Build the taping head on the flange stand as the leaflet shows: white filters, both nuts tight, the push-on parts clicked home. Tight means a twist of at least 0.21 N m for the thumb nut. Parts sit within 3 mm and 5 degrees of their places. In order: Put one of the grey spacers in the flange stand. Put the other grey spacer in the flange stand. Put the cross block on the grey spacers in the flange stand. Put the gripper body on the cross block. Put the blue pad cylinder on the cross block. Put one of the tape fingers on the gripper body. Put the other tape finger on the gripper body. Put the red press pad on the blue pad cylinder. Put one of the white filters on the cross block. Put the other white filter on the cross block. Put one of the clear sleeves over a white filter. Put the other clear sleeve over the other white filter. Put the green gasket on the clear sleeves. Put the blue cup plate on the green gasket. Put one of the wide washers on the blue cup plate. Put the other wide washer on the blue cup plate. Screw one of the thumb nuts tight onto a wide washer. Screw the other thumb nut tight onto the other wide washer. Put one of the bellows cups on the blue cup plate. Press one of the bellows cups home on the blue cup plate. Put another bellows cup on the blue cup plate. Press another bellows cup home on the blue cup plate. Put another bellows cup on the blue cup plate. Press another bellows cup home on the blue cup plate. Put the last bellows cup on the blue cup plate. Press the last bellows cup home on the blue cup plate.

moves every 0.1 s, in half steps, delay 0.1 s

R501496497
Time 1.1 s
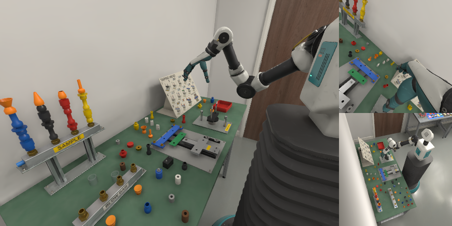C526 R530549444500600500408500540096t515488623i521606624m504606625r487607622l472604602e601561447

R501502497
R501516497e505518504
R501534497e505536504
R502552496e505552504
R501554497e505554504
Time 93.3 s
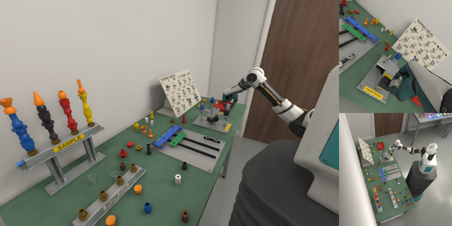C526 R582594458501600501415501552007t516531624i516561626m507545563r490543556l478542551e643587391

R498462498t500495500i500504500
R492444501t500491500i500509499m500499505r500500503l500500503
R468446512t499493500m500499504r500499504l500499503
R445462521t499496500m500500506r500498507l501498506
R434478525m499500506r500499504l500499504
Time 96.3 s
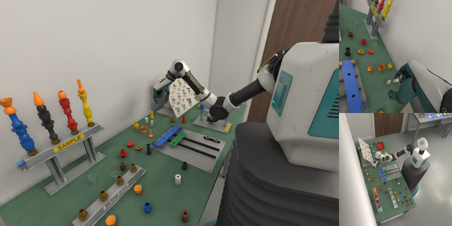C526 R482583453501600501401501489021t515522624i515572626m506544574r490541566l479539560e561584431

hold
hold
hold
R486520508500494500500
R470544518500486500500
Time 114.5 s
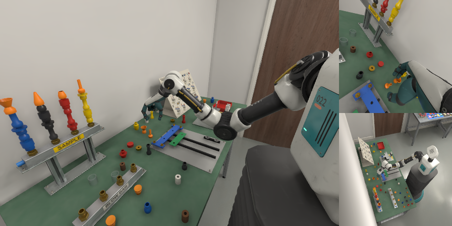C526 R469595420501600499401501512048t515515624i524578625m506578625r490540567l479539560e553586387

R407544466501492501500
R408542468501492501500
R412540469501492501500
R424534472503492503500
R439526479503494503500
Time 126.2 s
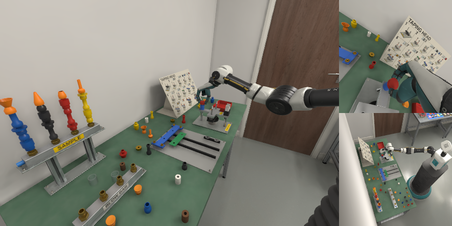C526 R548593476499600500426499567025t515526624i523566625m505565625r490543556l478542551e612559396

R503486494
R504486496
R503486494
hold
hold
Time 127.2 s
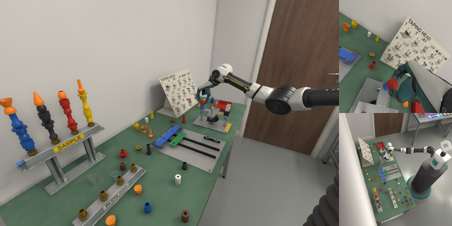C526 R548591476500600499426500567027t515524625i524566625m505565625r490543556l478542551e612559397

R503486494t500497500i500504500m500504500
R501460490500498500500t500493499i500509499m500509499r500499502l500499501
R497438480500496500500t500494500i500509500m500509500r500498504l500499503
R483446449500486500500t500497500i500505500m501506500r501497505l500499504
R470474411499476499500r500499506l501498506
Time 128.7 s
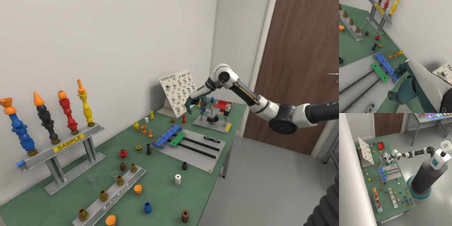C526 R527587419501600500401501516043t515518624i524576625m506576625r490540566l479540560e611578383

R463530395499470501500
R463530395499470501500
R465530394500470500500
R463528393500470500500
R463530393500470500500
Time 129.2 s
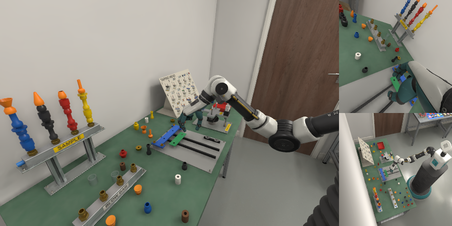C526 R518595393500600500401500489043t515518624i524576625m506576625r490540566l479539560e602586365

R463530395500470500500
R463530395500470500500
R463528395500470500500
R465528400500472500500
R467526405500474500500
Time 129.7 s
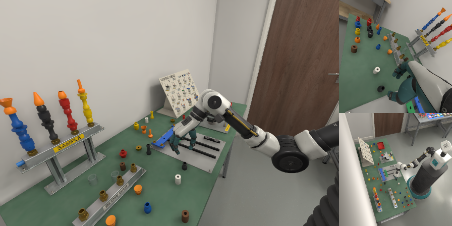C526 R508604367501600500406501465043t515518624i524576625m506576625r490540566l479539560e593589346

R473522417500478500500
R477516432500480500500
R487508459
R494502483
R501498496
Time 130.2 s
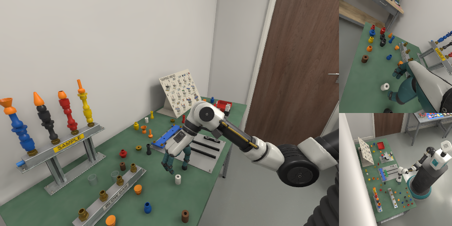C526 R503608354501600500412501453043t515518624i524576625m506576625r490540566l479539560e589588336

hold
hold
R503520497t500503500i500499500m500498500
R504544499t501515497i500493499m500493498r500500498l500501498
R507556499t501505500i500498500m500497500r500500499l500501500
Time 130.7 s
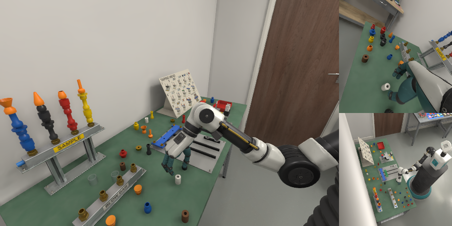C526 R504612354501600500412501453036t515523624i524574625m506573625r490540566l479539559e590589335

R504550499t501515497i499492499m500492498r500500498l500500498
R503542497t500500501i500499500m500499500r500500501l500500501
R501530499t499494501i500500501m500501501
R501516499t499490502i501503501
hold
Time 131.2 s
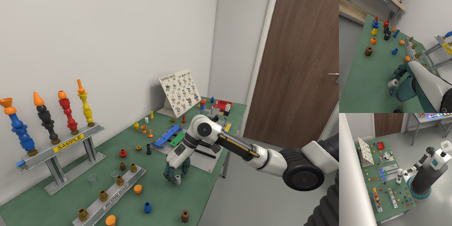C526 R504622354501600500412501453031t515524624i523571626m506571625r490540566l478539559e593591335

hold
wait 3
R499496499
hold
hold
R501498499
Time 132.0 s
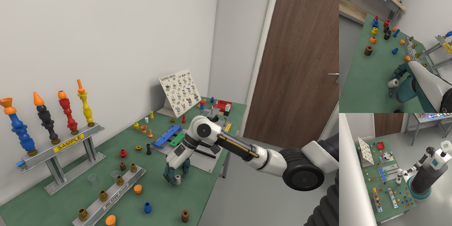C526 R504623354501600500412501453034t515522625i524571626m506571625r490540566l478539559e593591335

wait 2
Rt500507500i500489500m500489500
hold
Ri500493500m500494500
Rt500505500i500497500m500497500
Rt500505500
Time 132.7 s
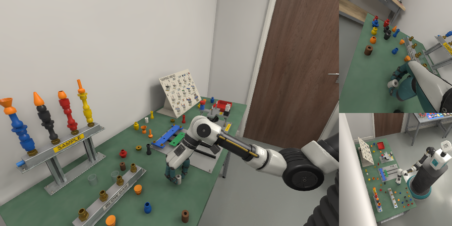C526 R504623354501600500412501453018t515529625i524562626m506562626r490540566l478539559e593591335

Rt500503499i499497499m500498499
Rt501508497i499494498m500495497r500500498l501500499
Rt501512496i499493498m499493497r500500497l501500497
R501478499t501511497i499495498m499495498
R501446499i499495498m500495498r500500497l501500497
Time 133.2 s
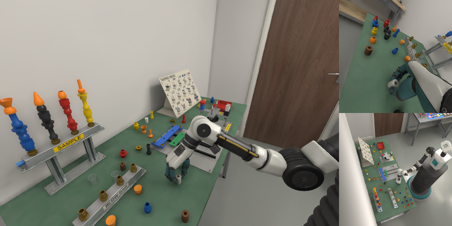C526 R504623354501600500412501453014t515531624i524559625m506561625r490540564l479539557e593591335

R500412497r500500497
R501392496l500500498
R501384496t501512497i499495499m499494498r500500497l500500498
R501382499l500500498
R507388507500500500500t501513496i499494498r500501497l500501498
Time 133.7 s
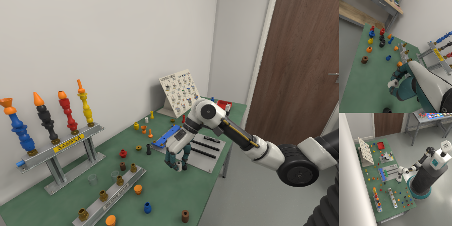C526 R504600354501600500412500453014t515531624i524560625m506561625r490540560l479540554e586585337

R516396524500504500500i499493498m500493497l500501498
R530422549500512500500t501508498i499495499m500495498
R544458575499518499500t501509498r499501499l500501499
R554484593499522499500l500501499
R557496599500522500500r500501499
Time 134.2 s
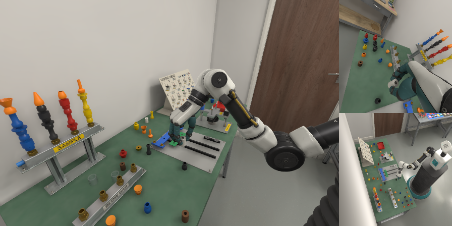C526 R510582366501600500408501461014t514531624i524559626m506561625r490541557l478541552e587582351

R557498599500524500500t501506499i499497499m500497499r500502499
R557498596500524500500t501505499r500501500l500500501
R558496598500524500500i499498499r500500501
R557496596500522500500t501505499i500498499r500499502l501499502
R555496598500522500500t501504499m500498499r500499502l501499502
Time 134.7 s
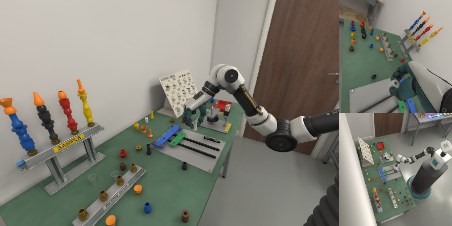C526 R524582391500600499402500480015t514530625i523560626m506561625r490542557l478541552e606582375

R557498599500522500500r500499502
R558496598500524500500t501505498
R557496596500524500500t500506498m500497499
R557496596500522500500t500507498i499497499
R555496598500522500500t501509498i499495499m500495499r500501499l500500499
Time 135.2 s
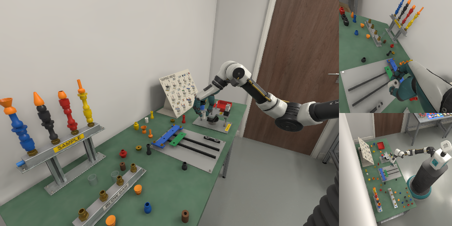C526 R538582416501600499400501500015t515530624i524560625m506561625r490541559l479541554e628572394

R555496598500524500500t501511497i499495498m500495498r500501498l500501498
R557496596500524500500
R557496596501522499500t501510498r500501498
R557496599503522500500t501509498i499496499l500500499
R555496598501524501500
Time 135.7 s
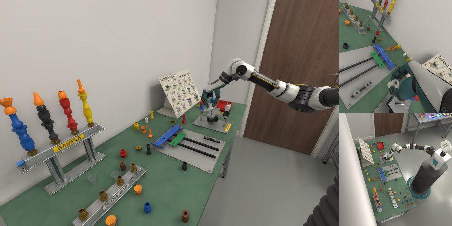C526 R552582441501600498402501520014t514531624i524559625m506560625r490543557l478541552e643557403

R557496599500524500500
R555496595500522500500
R552496592500522500500r499500499
R548496582501520499500
R541498569501518499500t501510497m500495498
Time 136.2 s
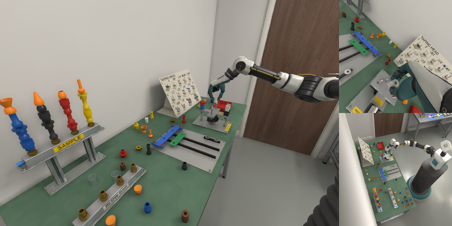C526 R566582466500600498408501538014t514531624i524559625m506561625r490543556l478541551e645551406

R530498547501512499500i499495498
R516498521
hold
Rt502511497m500494498
Rt502512496i499494498m500493497
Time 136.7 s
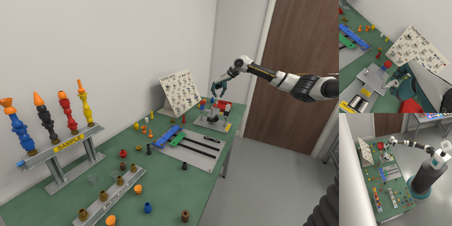C526 R570582475501600498411502545014t514531624i524559625m506560625r489543556l478541551e643551406

Rt501509498i499496499m500495498
R499504499
R497514500
R499516499
R500510497
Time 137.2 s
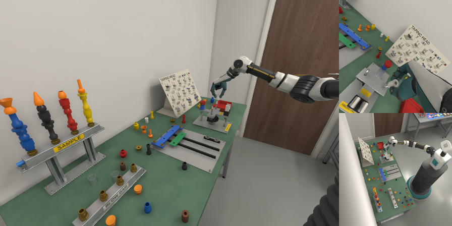C526 R570584475501600498411502545015t515530624i524559625m507560625r489543556l478541551e641552406

R501508496
R501508496t501508498i500497499m499496498
hold
Rt501507498
Ri499497499
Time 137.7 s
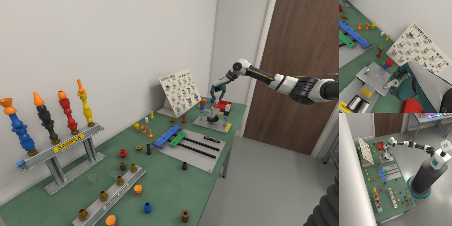C526 R570587475501600498411502545015t515530624i524559625m506560625r489543556l478541551e642553405

hold
Rt501509498i499496499
Rm500495498
Rt501510497
R501496496
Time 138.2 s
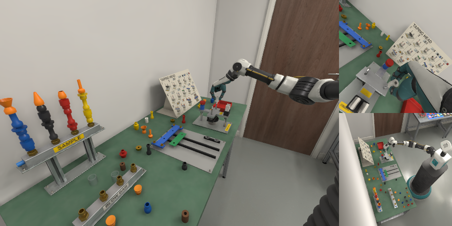C526 R570587475501600498411502545014t515531624i524559625m506560625r489543556l478541551e642553405

Rt501509498
hold
hold
R503516494
R503536494
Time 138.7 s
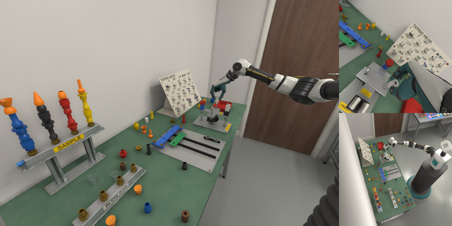C526 R570587475501600498411501545014t515531624i524559625m506560625r489543556l478541551e642553405

R501550496t500507498m500496499
R501550499i499497499
R500544497
R501530496
R501514496
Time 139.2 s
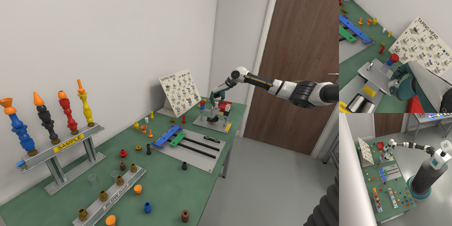C526 R570599475501600498411502545015t515531624i524559625m506561626r489543556l478541551e641558403

hold
hold
hold
Rt500506498m500496498
R501494496t500502500i500499500m500499500
R501492496t500499500i500501500m500501500
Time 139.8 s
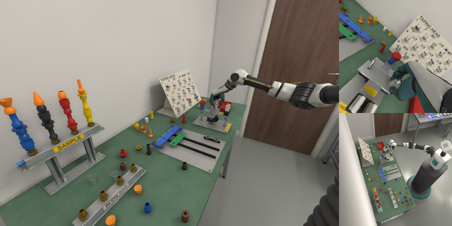C526 R570600475501600498411502545015t515530624i524559625m506560625r489543556l478541551e641558403

R501486496t500497500i500503500m500503500
R501464496t500495500i500505500m500505500
R500438494t500491500i500512500m500511500r500500503l500500503
R494424486t500495500i500509500m500508500r500499504l500499503
R483426475r500498507l501498506
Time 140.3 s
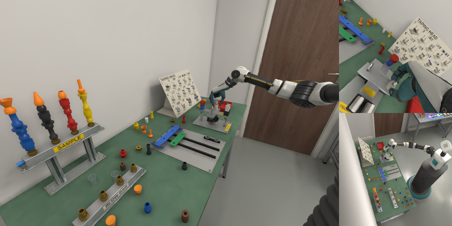C526 R570592475501600498411501545031t514523624i524568626m506569626r490542558l478541553e642554405

R472452460t501500500r500499504l501499503
R467478456r500501503l500500503
R477494466r500500502l500500502
R492496486
hold
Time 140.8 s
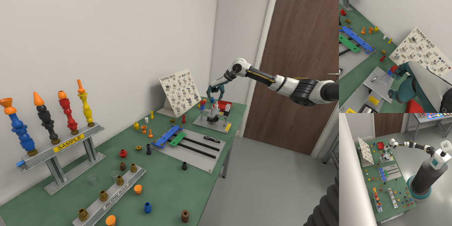C526 R564584467501600498411501545034t515522624i524571626m506571626r490541564l478540558e642555404

Rr500500501l501500501
Rr500500502
B502500500
Rr500499501 B506499502
B513499504
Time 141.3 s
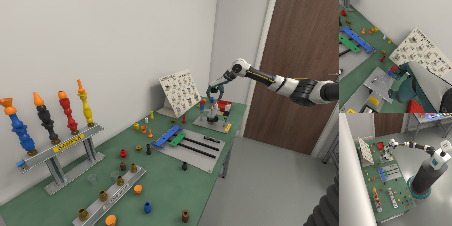C526 R563584467501600498411501545035t515522624i524571626m506571626r490541566l479539559e641555405

B521499506
R493500499500500500500 B528498507
B534497509
B539497511
B544497512
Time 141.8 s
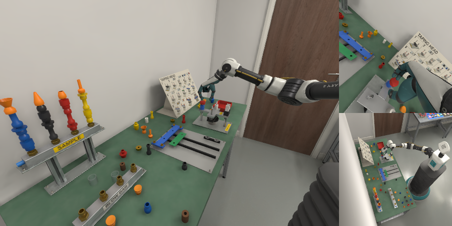C526 R546585470500600498409501542035t515522624i524571625m506571626r490540566l479539559e623555410

B547497513
B550497514
B550497514
B550497514
B549496514
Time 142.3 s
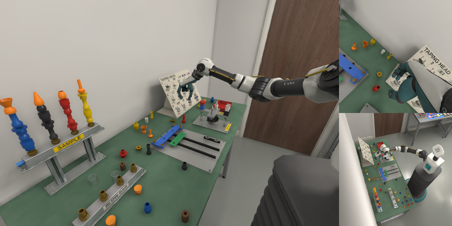C526 R512585475501600498407501538035t515522624i524571626m506571626r490540566l479539559e592555419

B547496513
B545497512
B540498511
B534498510
B528498508
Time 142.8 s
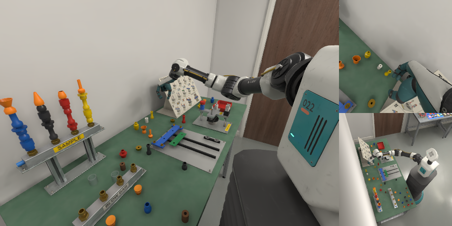C526 R481585477501600498406501534034t515522624i524571625m506571626r490540566l479539559e566555425

B522498506
B515499504
B507499502
hold
hold
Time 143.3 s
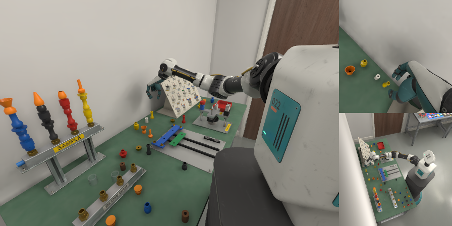C526 R470585478501600498405501532034t515522624i524571625m506571626r490540566l479539559e558554427

hold
hold
hold
R484528489500512500500
R468558481500524500500
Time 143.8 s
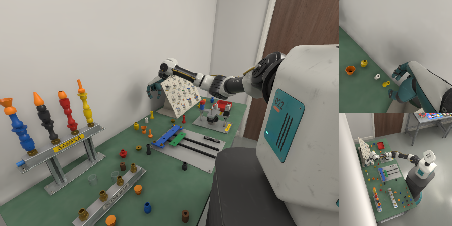C526 R471585478501600498405501533034t515522624i524571625m506571626r490540566l479539559e557556426

R455584474500532500500
R452586473503534500500
R456580475503532500500
R464566479503526500500
R480538487503516500500
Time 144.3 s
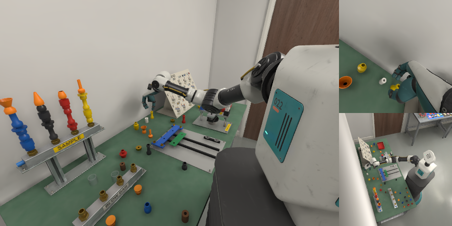C526 R460605473500600498417501556034t515522624i524571625m506571626r490540566l479539559e545572414

hold
hold
hold
hold
R500496497
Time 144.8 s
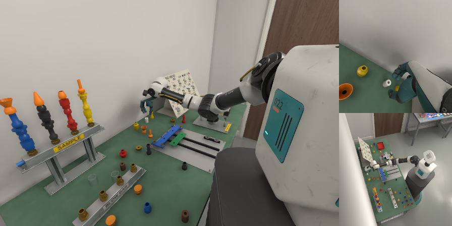C526 R459609472500600499420500560034t515522624i524571625m506571626r490540566l479539559e543574412

hold
R502496499
hold
hold
hold
R492518503
